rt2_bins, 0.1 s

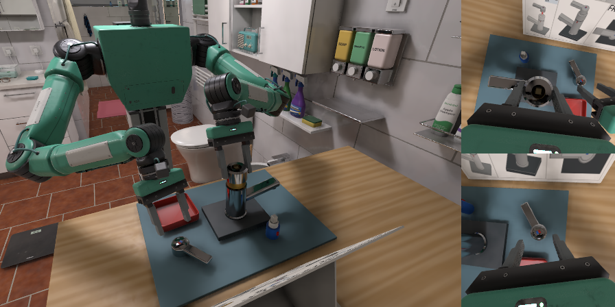R 709 -132 79, 43 8 -90, 18 -98 0, 61. L 700 48 165, 43 -4 -90, -8 -100 0, 56. Base. Camera 1172 -239 531, -76 43 -49, 49 87 1

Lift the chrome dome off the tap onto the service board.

0 127 130 134 132 132 117 114 128 128 133 128 128 128 148 128 128 128
